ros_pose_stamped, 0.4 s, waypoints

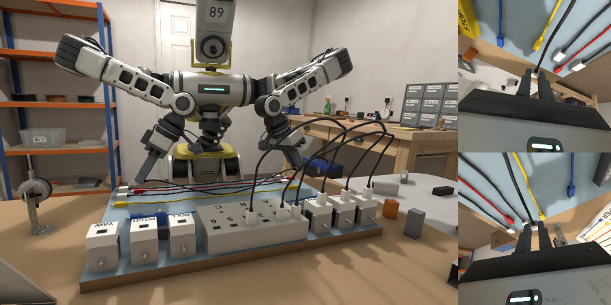R 398 -234 86, 7 -52 -85, 99 -9 13, 15. L 369 214 88, 0 52 -85, -96 -24 -14, 15. Base. Camera 1002 -168 285, -94 25 -22, 25 97 3
right_pose: {position: {x: 0.3984, y: -0.2344, z: 0.0858}, orientation: {x: 0.721, y: 0.637, z: -0.154, w: 0.226}}
right_gripper: {position: 0.0147}
left_pose: {position: {x: 0.3686, y: 0.2139, z: 0.0879}, orientation: {x: -0.769, y: 0.578, z: 0.164, w: 0.217}}
left_gripper: {position: 0.0147}
base: {forward: 0.0000, left: 0.0000, turn_left: 0.000}

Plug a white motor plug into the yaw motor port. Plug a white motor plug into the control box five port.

right_pose: {position: {x: 0.4344, y: -0.2434, z: 0.1092}, orientation: {x: 0.824, y: 0.536, z: -0.022, w: 0.182}}
right_gripper: {position: 0.0000}
left_pose: {position: {x: 0.4094, y: 0.1758, z: 0.1102}, orientation: {x: -0.868, y: 0.461, z: 0.017, w: 0.180}}
left_gripper: {position: 0.0000}
